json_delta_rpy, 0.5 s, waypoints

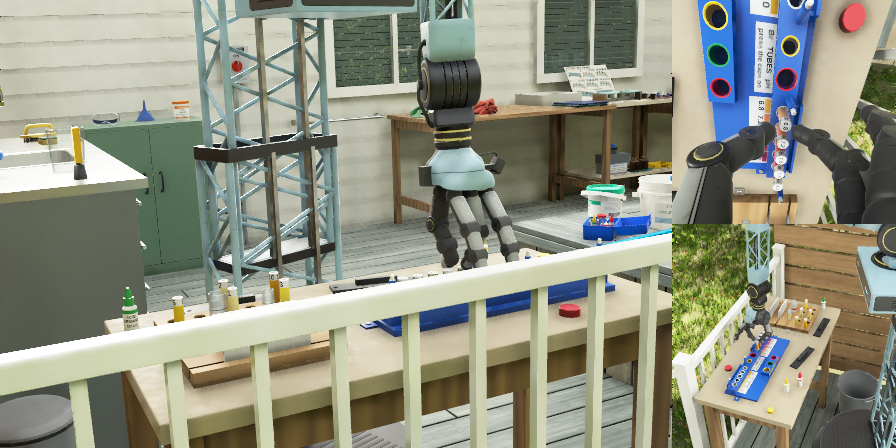R 592 -158 102, 7 -1 -100, 96 -26 7, 18, tips 0 -22 176, 30 97 175, 0 19 178, -30 96 175. Camera 1372 -1140 432, -72 66 -21, 68 73 -5

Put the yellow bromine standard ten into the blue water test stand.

{"arm": {"position": {"x": -84.7, "y": -72.6, "z": 38.2}, "rotation": {"roll": -0.3, "pitch": -0.2, "yaw": 8.4}, "grip": 0.17, "thumb": {"thumb_x": 0.0, "thumb_y": -4.0, "thumb_z": 0.0}, "index": {"index_x": 0.0, "index_y": 27.1, "index_z": -17.2}, "middle": {"middle_x": 0.0, "middle_y": 4.3, "middle_z": 0.0}, "ring": {"ring_x": 0.0, "ring_y": 27.1, "ring_z": -16.9}}}
